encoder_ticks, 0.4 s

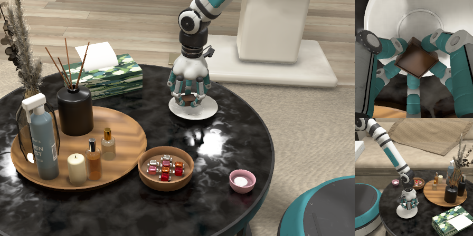R joints 30 58 84 0 37 -120, 585 -300 52, 2 -1 -100, 0 100 -1, 37, tips 0 -26 146, 28 -9 147, 17 22 146, -15 20 146, -25 -7 146. Torso joints 411. Camera 608 820 762, 0 -82 -57, -100 -3 4
2386,2704,3007,2048,2467,687,37,0,-26,146,28,-9,147,17,22,146,-15,20,146,-25,-7,146,411

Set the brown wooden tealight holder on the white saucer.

2407,2709,3027,2044,2444,670,22,0,-17,142,14,-5,140,10,12,141,-7,18,143,-15,-11,142,411
